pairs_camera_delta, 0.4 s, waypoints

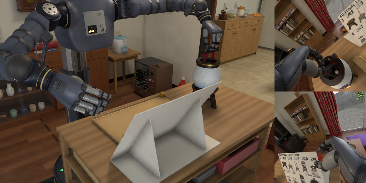R -97 9 685, 73 25 64, 56 34 -76, 34, tips 15 23 125, 21 71 125, 4 71 125, -12 72 122, -28 74 109. L 365 -218 1238, 3 94 35, -51 -29 81, 12, tips 15 -32 124, 23 -60 125, 6 -58 125, -11 -43 56, -22 -42 51. Base. Camera 618, 1 -91 -41

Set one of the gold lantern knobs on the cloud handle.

R: position x=+0 y=+0 z=+0 grip=+1 thumb thumb_x=+0 thumb_y=+0 thumb_z=+0 index index_x=+0 index_y=+0 index_z=+0 middle middle_x=+0 middle_y=-1 middle_z=+0 ring ring_x=+0 ring_y=+0 ring_z=+0 little little_x=+0 little_y=+0 little_z=+0 | L: position x=+0 y=+0 z=+0 grip=+20 thumb thumb_x=+0 thumb_y=+8 thumb_z=+0 index index_x=+0 index_y=-10 index_z=+1 middle middle_x=+0 middle_y=-13 middle_z=+0 ring ring_x=+0 ring_y=+2 ring_z=+8 little little_x=+0 little_y=+1 little_z=+4 | base forward=+0 left=+0 turn_left=+0.0
